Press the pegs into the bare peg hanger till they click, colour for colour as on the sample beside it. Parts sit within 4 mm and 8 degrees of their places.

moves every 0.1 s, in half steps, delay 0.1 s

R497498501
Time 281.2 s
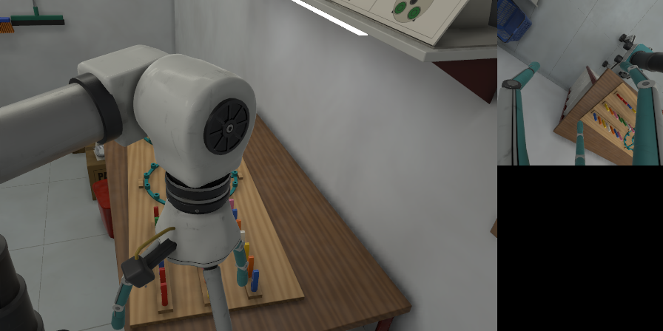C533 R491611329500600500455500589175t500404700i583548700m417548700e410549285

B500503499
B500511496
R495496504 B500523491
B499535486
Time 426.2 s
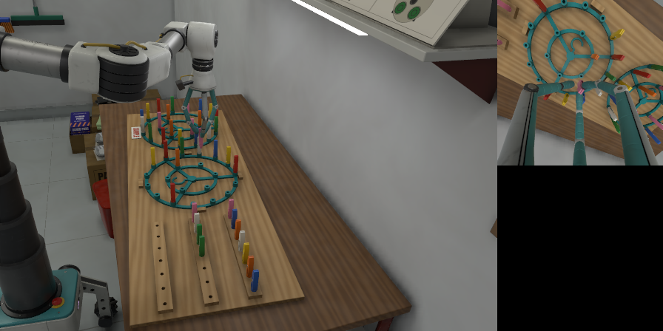C533 R471657535498600497472502596016t500480699i511505699m490504699e438579451

R496572502
R496554500
R498536499
R497530501
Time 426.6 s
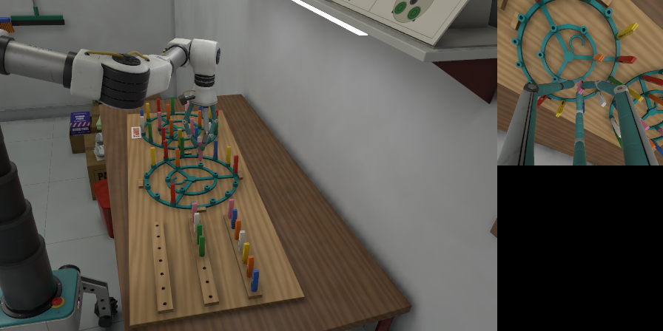C533 R471668536496600496470503595016t500480699i511505699m490504699e437585455

R497522501
R497516501
hold
hold
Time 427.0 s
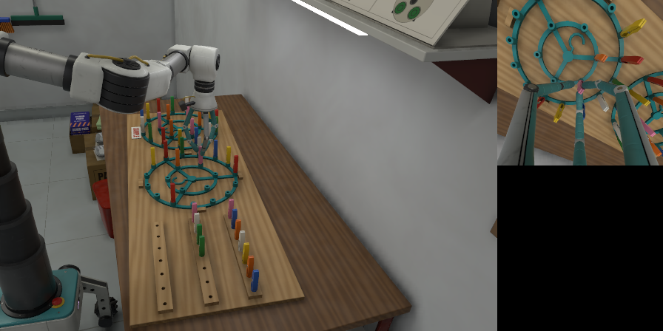C533 R471672536496600496470503595016t500480699i511505699m490504699e436587455

hold
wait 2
Ri497499499m503500499
Ri500500501m500500501
Rt500499500i501501500m499500500
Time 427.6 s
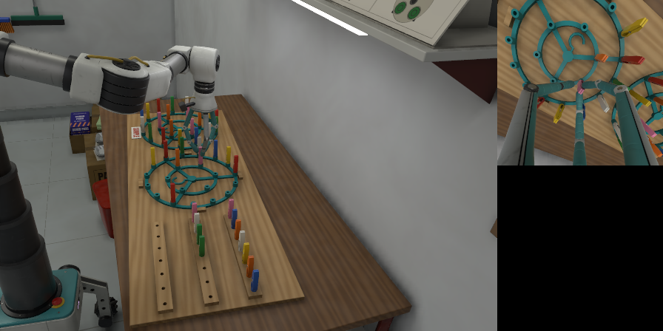C533 R471673536497600496470503595016t500480699i511505699m490504699e436588455

Rt500498500i501501500m499501500
Rt500497500i502501499m498501499
R497496501t500499500
R496484502t500501500i502502500m498502500e503488499
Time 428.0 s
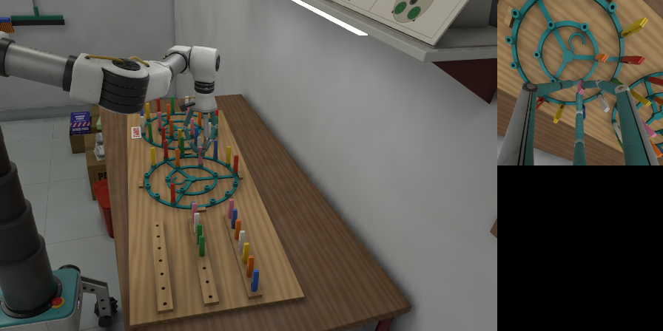C533 R471673536496600496470503595020t500478699i513506699m488505699e436588455

R496472502501500498500t500503500i504504500m495504500e505484496
R496464502505500496500m496504501e507478483
R494462503509500493500m497503501e506484471
R494470503t500500501i501501501
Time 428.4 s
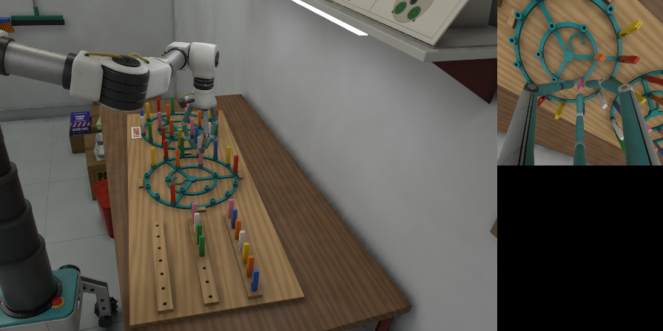C533 R471669536498600497470502595026t500480699i517509699m483509699e437585454

R494482503505500496500m499501500
hold
hold
hold
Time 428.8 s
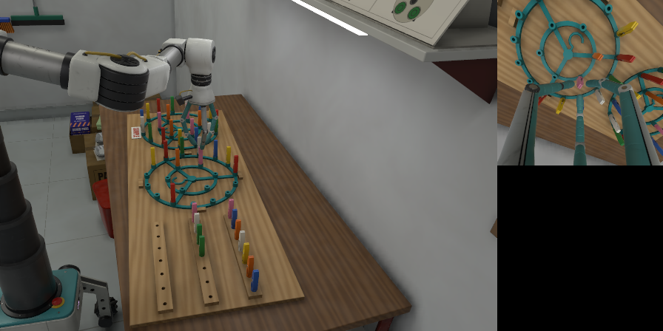C533 R471666536500600500470500595028t500480700i518510700m482510699e437584451

hold
Rt500505500i494497499m505497500
hold
Rt500505500i494497500m505497500
Rt500506500i494497500m506497500
R497498501t500506499i494497499m506497499
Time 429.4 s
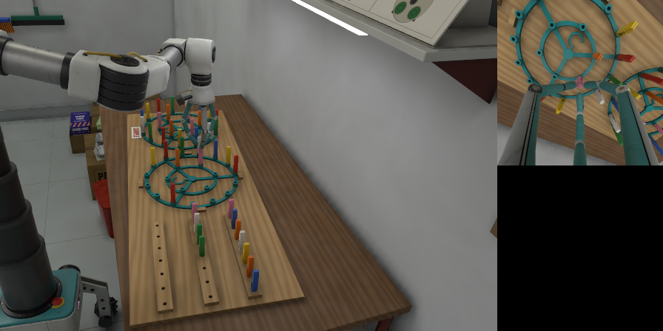C533 R471666536500600500470500595016t500485700i512507699m487507699e437584451

Rt500507499i493496499m506497499
Rt500507499i494497499m506496499
hold
hold
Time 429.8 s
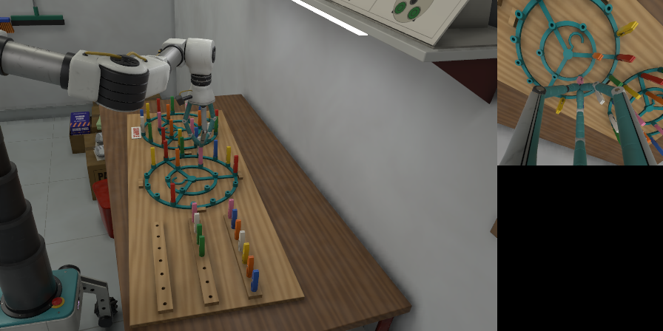C533 R471666536500600500470500595001t500493699i505503699m494503699e437584451

Ri498498499
Rt500502499
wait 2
R497504501
R497510501
R497520501
R496528502
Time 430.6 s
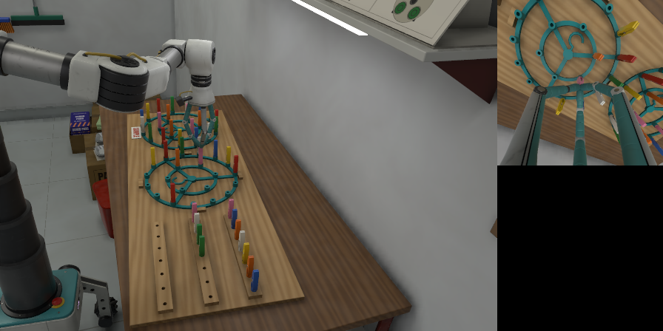C533 R471667536500600500470500595000t500494699i505503699m494503699e437584451

R495534501i497498499m503499499
R496540500i498500500m502500500
R497538498i497500500
Rt500505499
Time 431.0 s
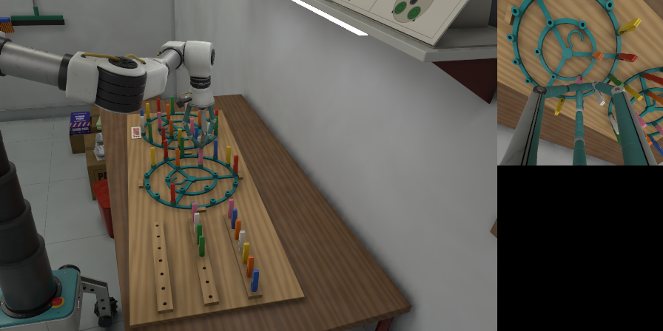C533 R471668537501600501470500595000t500493699i506501697m494501697e437586452

Rt500508498
hold
hold
R497508498t500501500i499500501m501500501
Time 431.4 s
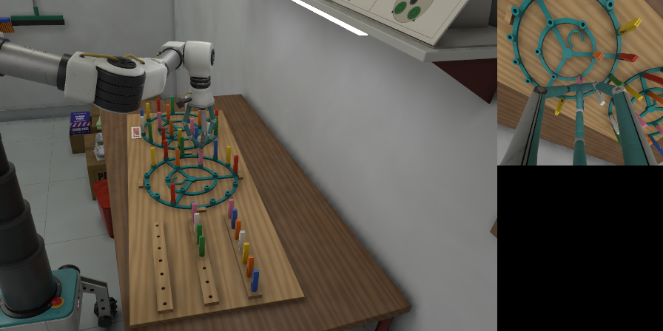C533 R471668537501600501470500595000t500494699i506502697m494502697e437586452

R497482494t500499500i500499500m500499500
R500468472t500499500i501500500m499500500
R504458446t500498500i502500500m498500500
R505460412t500492500i507505501m493504501e505474412
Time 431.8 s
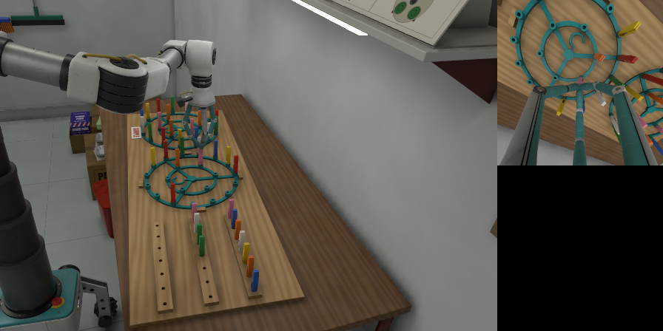C533 R472666535500600500470500595001t500492700i506502697m493502697e437585451

R508476387t500488500i511508502m489507502
R513490371500502500500t500490500m491507502
R514496365
R513498364
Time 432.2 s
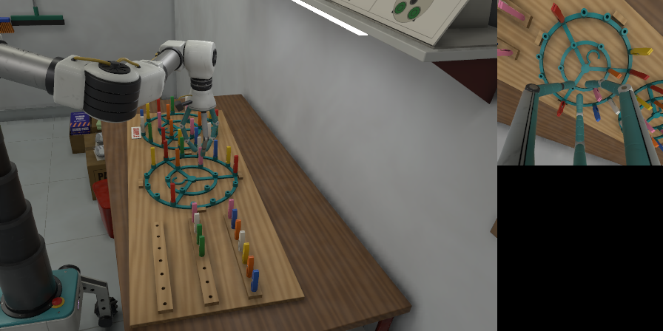C533 R473663517500600500470500595026t500480700i517510699m483509699e437582435

R513496364499502502500
R514498365
R514498365e463486393
R514498365500502500500e462482399
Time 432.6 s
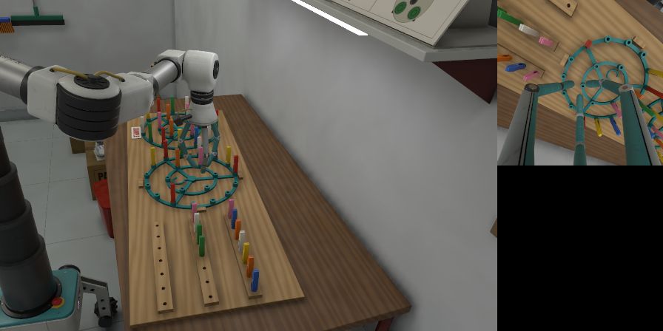C533 R476663495500600500471500596027t500480700i517510699m483510700e433581416

R513498364
R514496365500504500500
R513498364
R514496365
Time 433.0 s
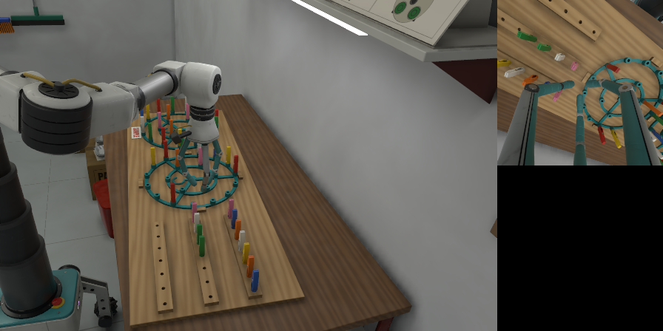C533 R478663473500600501472499596027t500480700i517510699m483510700e426579400

R514498365
R514498365498502499500
R513502366
R512506384e455486446
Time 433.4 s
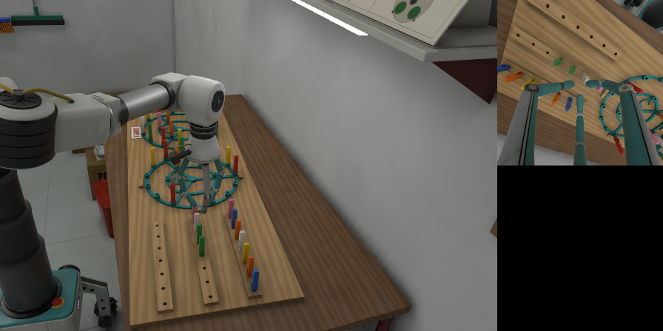C533 R481663451500600500473500596027t500480700i517510699m483510700e417577387

R509512406500502500500
R504518433
R503522455500504500500
R501520475
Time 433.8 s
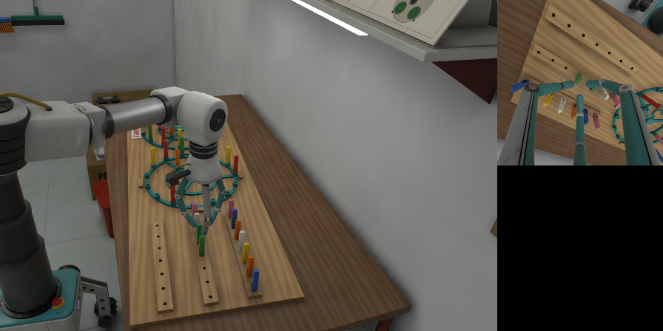C533 R482665436500600501474499597027t500480700i517510699m483510700e411576380

R499516490
hold
R497504501
hold
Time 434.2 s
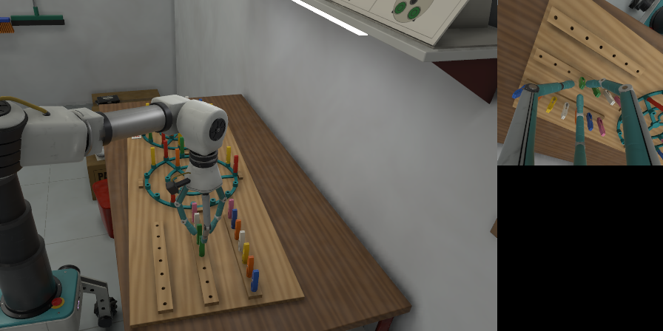C533 R483668433500600501476499597027t500480700i517510699m483510700e410577379

hold
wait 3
R496512502
R496528502
R495536501497500501500
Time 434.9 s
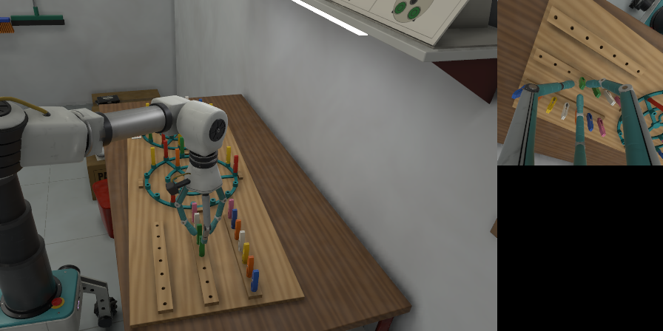C533 R483669433500600500476500597027t500480700i517510699m483510700e410577379

R497532501
hold
hold
hold
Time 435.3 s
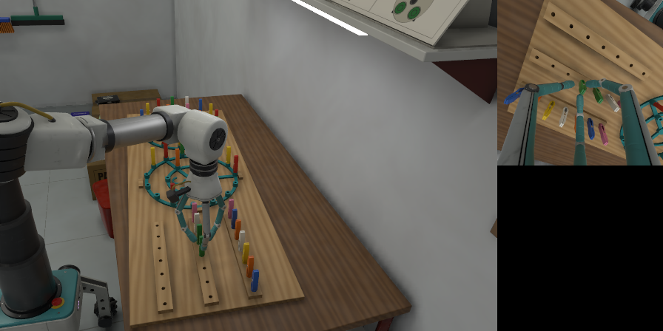C533 R482674433500600499476500597027t500480700i517510699m483510700e411579380

hold
R497498501i496498501m504498501
Ri494496499m507496498
Ri493496499m508496498
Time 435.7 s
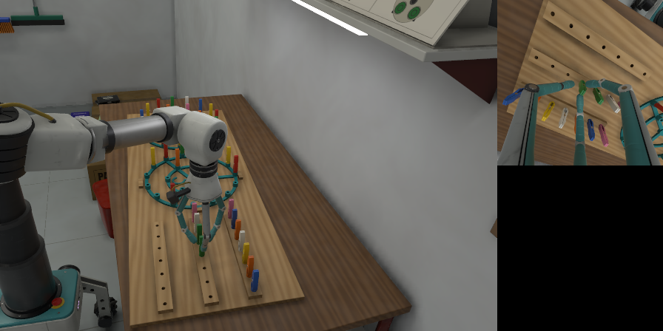C533 R482675433500600499476500597024t500480700i516509700m485509700e411579380

Ri492496498m508495498
Ri493496499m507496499
Ri492497498m507497498
Ri493498498m507499498
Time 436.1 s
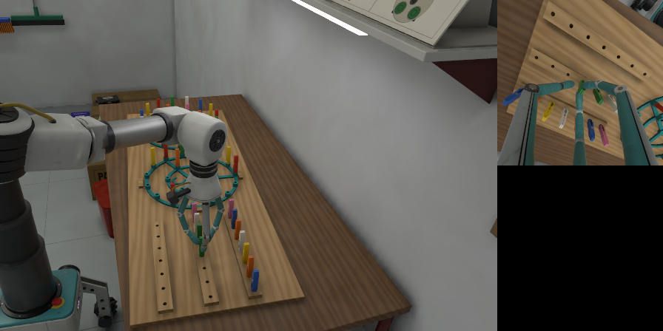C533 R482675433500600499476501597016t500480700i511505699m490504699e411579380

Ri493499498m507500498
hold
hold
R496478502501500498500m506500498
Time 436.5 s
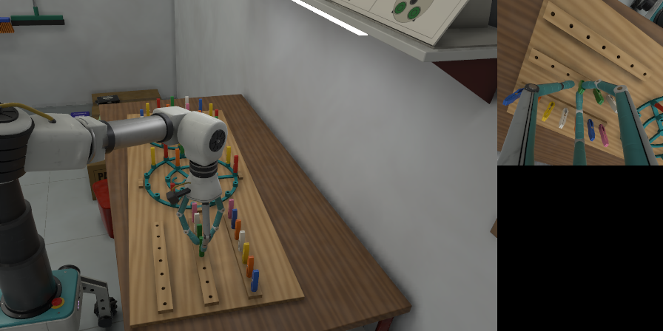C533 R482675433500600499476501597015t500480700i511505699m490504699e411579380

R496456502
R497422505
R499396513
R506386538
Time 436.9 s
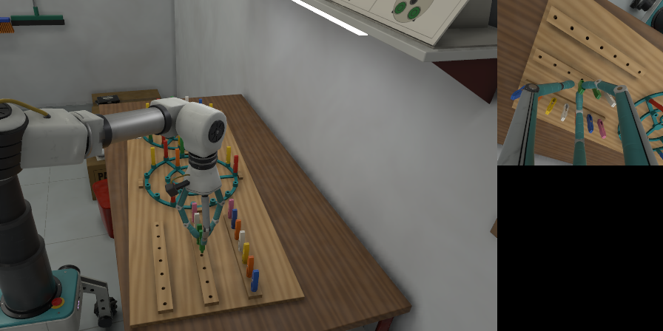C533 R482668433500600500476500597016t500480700i511505699m490504699e410577379

R512394570e535470532
R520424604e553482556
R526456626e566494578
R528480639e569504592
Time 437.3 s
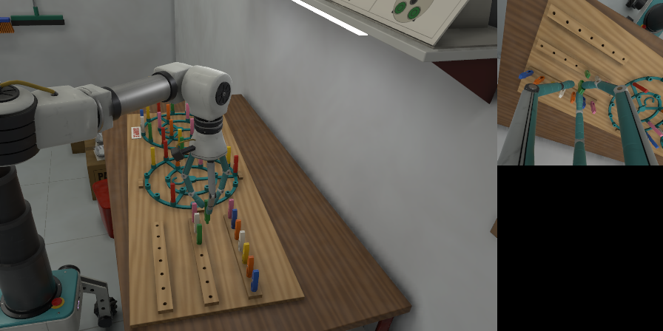C533 R485652444501600500476500597016t500480700i511505699m490504699e414573382

R529490644e569504600
R528494646
R528496646
R530496647
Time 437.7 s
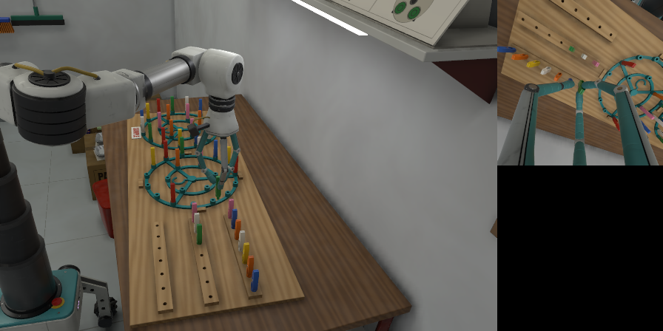C533 R490651467500600500476500597016t500480700i511505699m490504699e426573398

R530498647
R530498647
R527498643e536498632
R523496627e525498619
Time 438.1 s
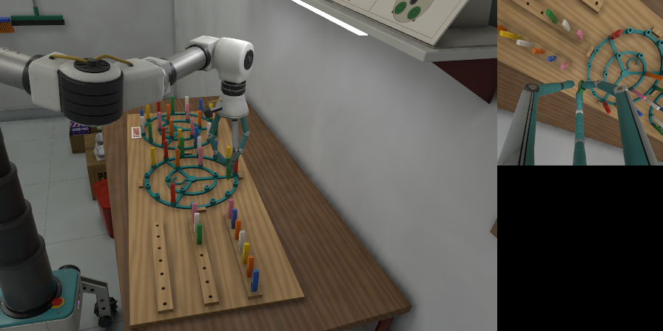C533 R496651490500600500476500597016t500480700i511505699m490504699e435575418

R519496606e519496606
R514498580
R510500559
R506500541
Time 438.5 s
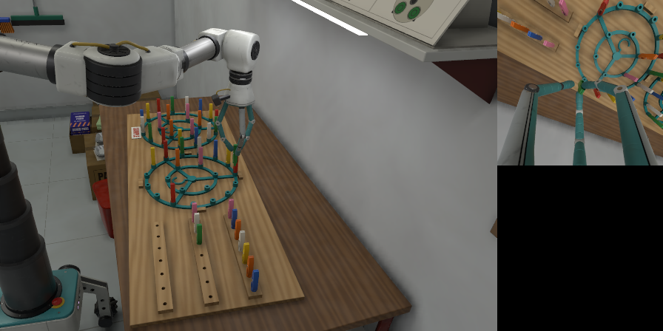C533 R500651507500600500476500597016t500480700i511505699m490504699e439574436

R504502525
hold
R499500506
hold
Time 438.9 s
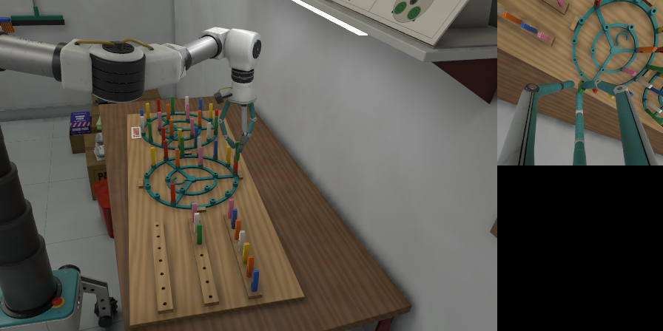C533 R501652511500600500476500597016t500480700i511505699m490504699e439574442

hold
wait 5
R497526505496496502500
R498556508494492503500
R498580508
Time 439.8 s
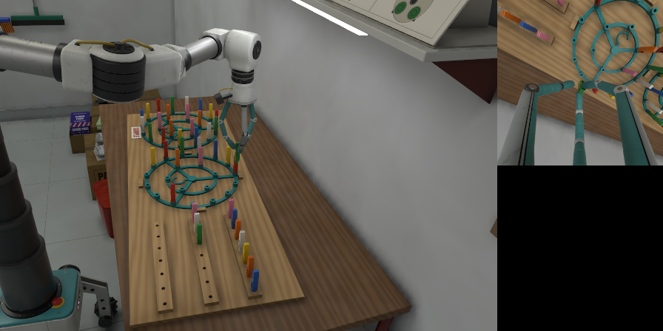C533 R501654511500600499475501597016t500480700i511505699m490504699e439575442

R499586506496496500500
R496572502
R496554500498500499500
R497536501
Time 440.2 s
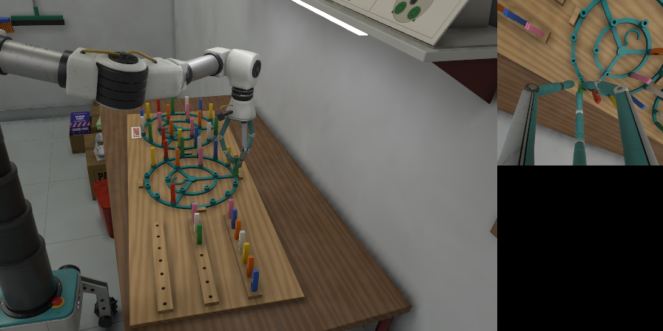C533 R501667512499600497472503596016t500480700i511505699m490504699e438581447

R497528501
R499520502
R497516501
hold
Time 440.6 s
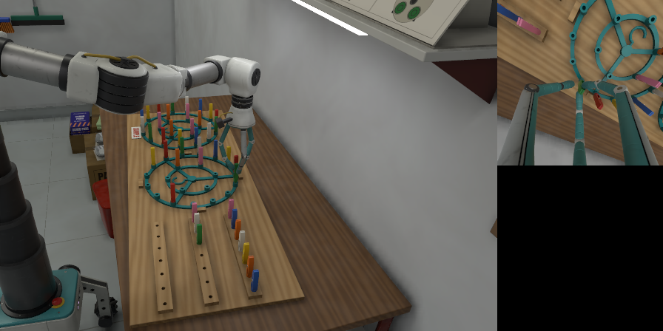C533 R501672512499600496472503596016t500480700i511505699m490504699e438584449

hold
hold
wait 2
Ri497499499m503500499
Ri500500501m500500501
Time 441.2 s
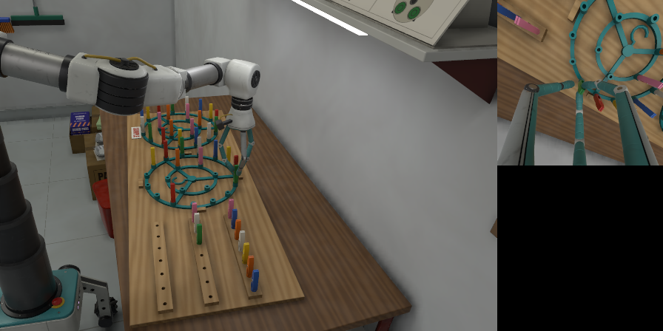C533 R501673512499600496472503596016t500480700i511505699m490504699e437585449

Rt500499500i501501500m499501500
Rt500498500i501501500m499501500
Rt500497500i502501499m498501499
R497494501i502501500m498501500
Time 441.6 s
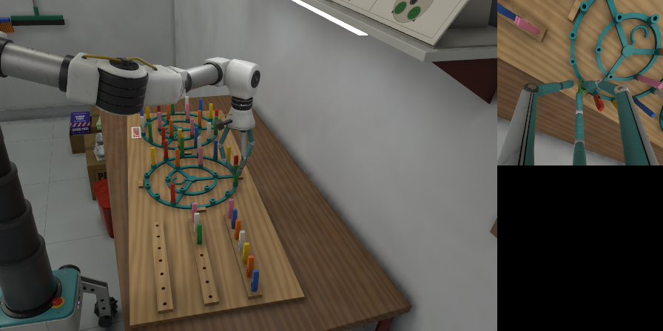C533 R501673511499600496472503596019t500478700i512505699m488505699e437585449

R496484502t500501500i503502500m497502500
R496472502i504504501m496504501e502482497
R495464504t500502500m496504501
R494462506
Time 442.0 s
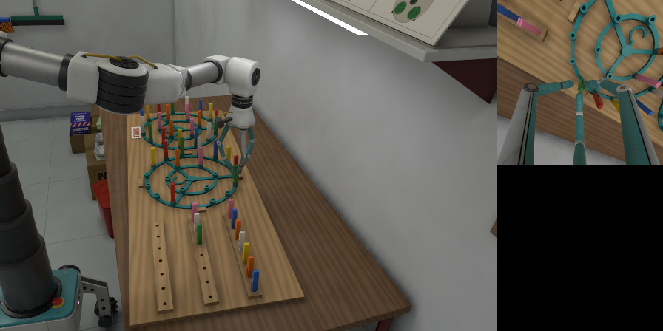C533 R501670512499600497472503596025t500479700i516508700m485508699e438584449

R493470508i501501500
Rm499501500
hold
hold
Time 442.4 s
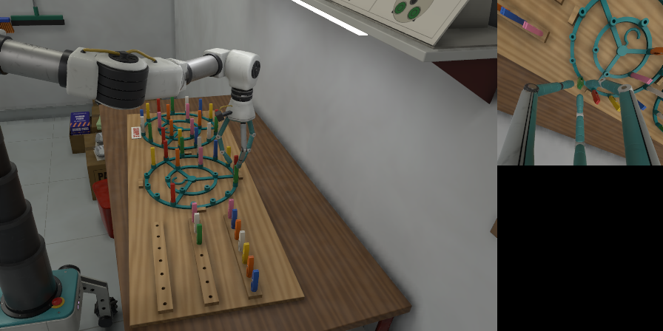C533 R500666512499600496473503596028t500479700i518510700m482510700e438581448

hold
Rt500503502i495498501m504498501
Rt500504501i494497500m506497500
Rt500505500i494497499
Rt500508499i493496499m507496499
Rt500507499i493496499m507496499
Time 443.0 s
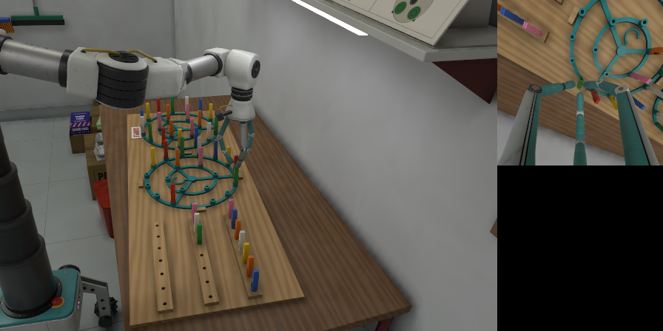C533 R500666512499600496472503596018t500483701i512507700m487507700e438581448

Rt500507499i493496499m507496499
Rt500507499i495497499m506497499
Ri497498499
hold
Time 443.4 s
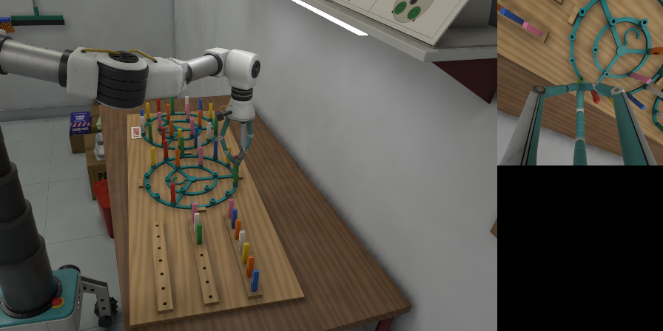C533 R500666512499600496472503596001t500492699i505503699m494503699e438581448

hold
R497504501
R497510501
R497520501
R497526501
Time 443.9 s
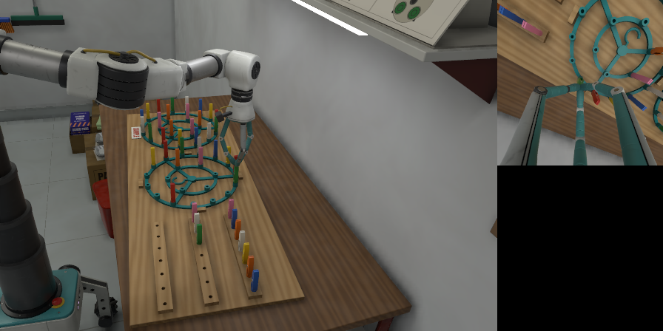C533 R501667512499600496472503596000t500494700i505503699m495503699e438582448

R496534500i497498499m503498499
R496540500i497499499m501500500
R497540498m502500500
Rt500505498
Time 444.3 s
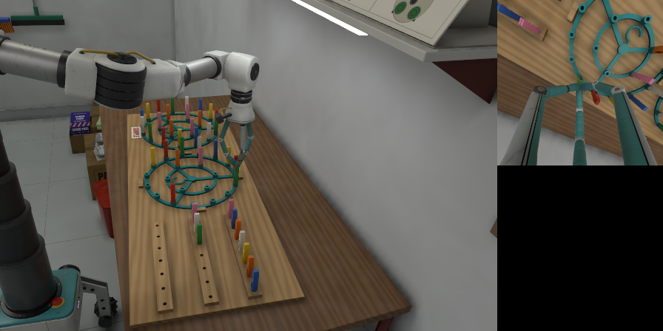C533 R501668513500600497472503596000t500493700i506501697m495501697e438583449

Rt500508497
Rt500510496
R495536497
hold
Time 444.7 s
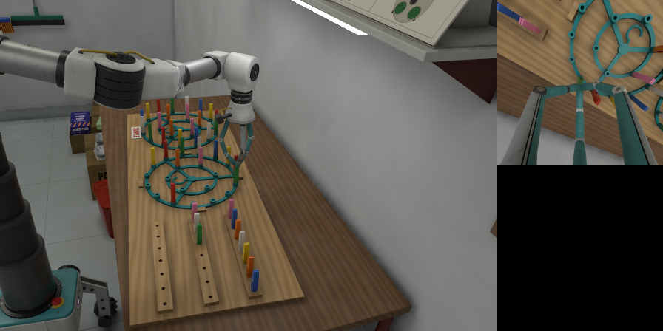C533 R501668513500600497472503596000t500494698i506502696m495502696e438583450

R495530497t500501500i497500501
R495506497i499500500m501500500
R492480493t500499500i501500500m499500500
R488466472t500499500i501501500m499501500
R480456447t500498500i502501500m498501500e502476422
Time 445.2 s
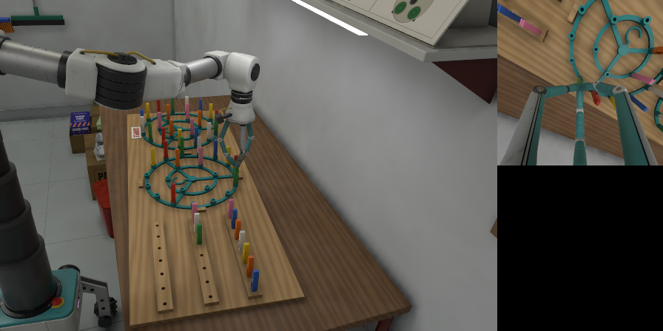C533 R500668512499600496472503596001t500493699i507502697m494503697e438583450

R469460415t500491500i508505501m493504501e496480389
R462476387t500488500i511507502m490506502e488486370
R459490372502502501500i508506502m491506502e478492360
R458494366t500495501i504503502
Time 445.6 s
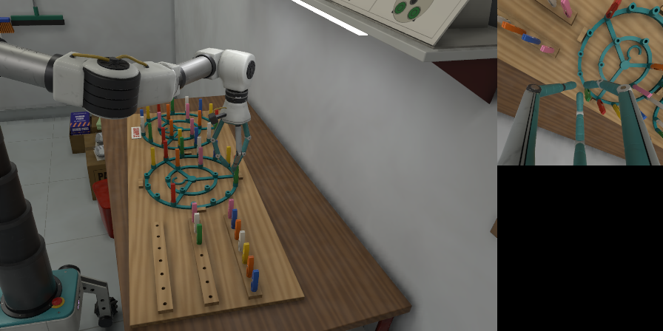C533 R497663499500600497472503596021t500482699i515508698m486507698e438580434

R456496365502502501500
R455496367m499501501
R457498368503502499500
R458498366
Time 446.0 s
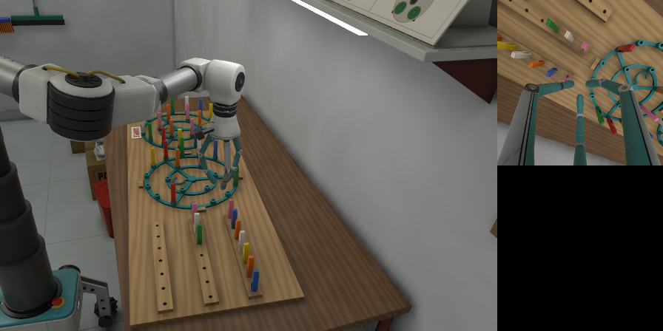C533 R490663477500600498473502596028t500479700i518510700m483510699e432579412

R458500366e438486385
R458502369
R463506385500502500500
R470512408
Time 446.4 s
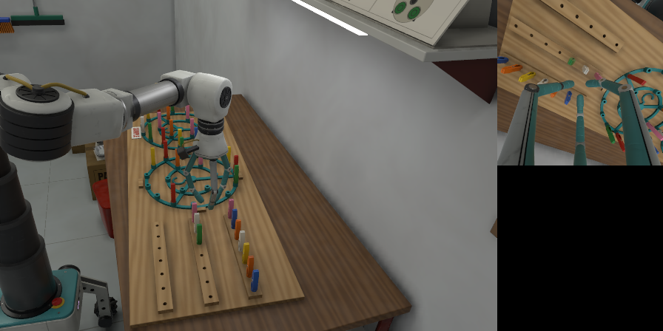C533 R483663456500600499474501597028t500479700i518510700m483510700e422577393

R478518434502502501500
R484522456
R491520476
R494516490
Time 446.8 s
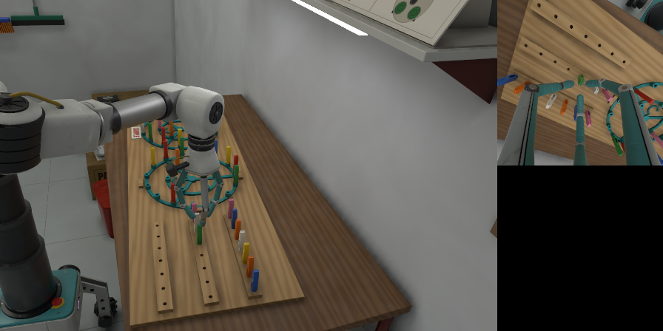C533 R480666445500600500475500597028t500479700i518510700m483510700e414577383

R496510495
hold
hold
hold
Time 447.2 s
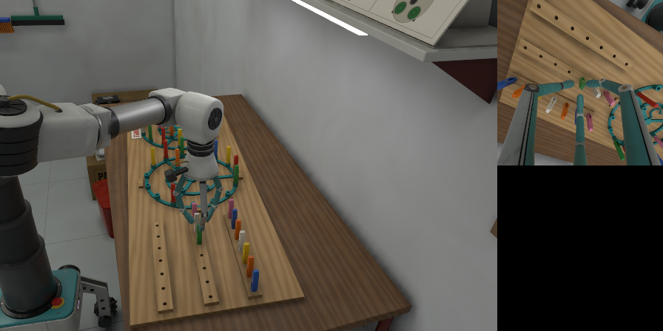C533 R480668444500600500475500597028t500479700i518510700m483510700e413578383

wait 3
R496514502
R496528502501502498500
R496536502
R496532502
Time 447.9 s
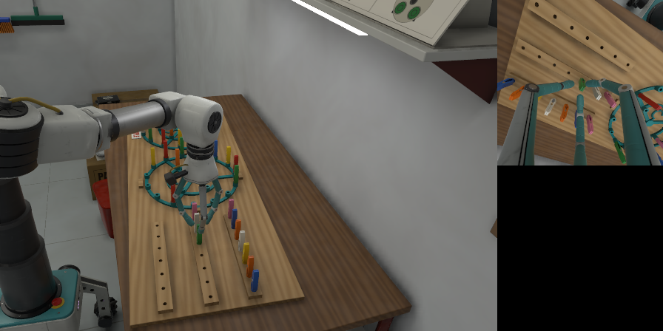C533 R480671444500600500476500597028t500479700i518510700m483510700e414579383

hold
R496510502
hold
hold
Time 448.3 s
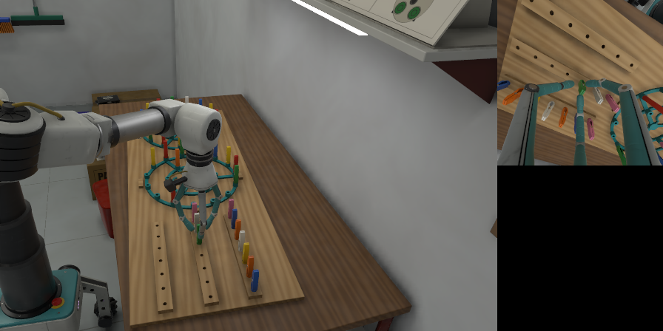C533 R480675444500600500476500597028t500479700i518510700m483510700e413580383

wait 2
Ri493496499m507496499
R497496501
Ri493496499m507496499
Ri493496498m507496498
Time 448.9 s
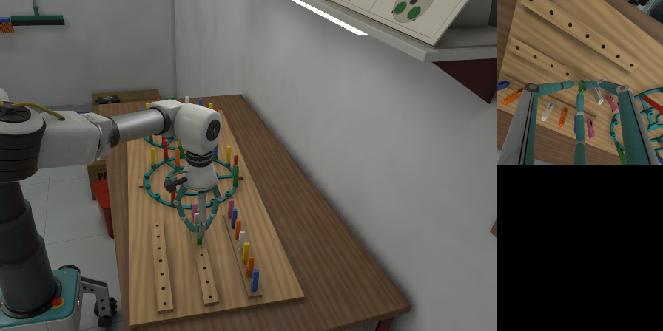C533 R480675444500600500476500597020t500479700i513507699m488507699e413580383

Ri492496498m508495498
Ri492497498
Ri492499498m507498498
Ri493500498m507500498
